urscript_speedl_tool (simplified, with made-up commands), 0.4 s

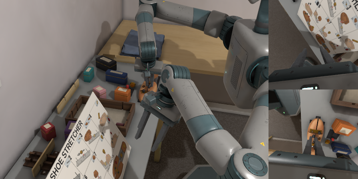R 94 817 1286, 9 91 40, -97 0 22, 12. L 57 713 758, -29 95 -6, -77 -20 61, 60. Base. Camera 905, 1 55 83, 100 -2 0

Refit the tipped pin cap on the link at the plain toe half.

right: speedl(in_tool([-0.010, 0.003, -0.010, -0.01, 0.01, 0.05]), a=5)
right: rq_move(254)
left: speedl(in_tool([0.000, 0.000, 0.000, 0.00, 0.00, 0.00]), a=5)
left: rq_move(135)
set_base([0.000, 0.000, 0.000])
